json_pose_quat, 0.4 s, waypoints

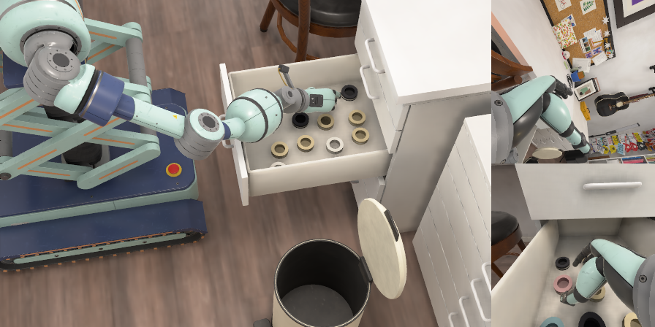R 704 -65 63, 21 54 -82, 96 -28 6, 40, tips 15 9 125, 15 84 125, 6 44 75, -10 41 66. L 547 67 613, 28 -95 16, -94 -23 24, 96, tips 15 12 123, 21 -106 124, 4 -106 125, -13 -107 122. Camera 302 -1241 1812, 7 49 -87, 99 -17 -1
{"right": {"position": [0.704, -0.065, 0.063], "rotation": [0.158, -0.756, -0.580, -0.259], "gripper": 0.040, "thumb": [0.015, 0.009, 0.125], "index": [0.015, 0.084, 0.125], "middle": [0.006, 0.044, 0.075], "ring": [-0.010, 0.041, 0.066]}, "left": {"position": [0.547, 0.067, 0.613], "rotation": [0.528, 0.564, -0.322, 0.547], "gripper": 0.096, "thumb": [0.015, 0.012, 0.123], "index": [0.021, -0.106, 0.124], "middle": [0.004, -0.106, 0.125], "ring": [-0.013, -0.107, 0.122]}}

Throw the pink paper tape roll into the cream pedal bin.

{"right": {"position": [0.712, -0.050, 0.025], "rotation": [0.159, -0.757, -0.580, -0.256], "ring": [-0.010, 0.040, 0.066]}, "left": {"position": [0.547, 0.067, 0.612]}}
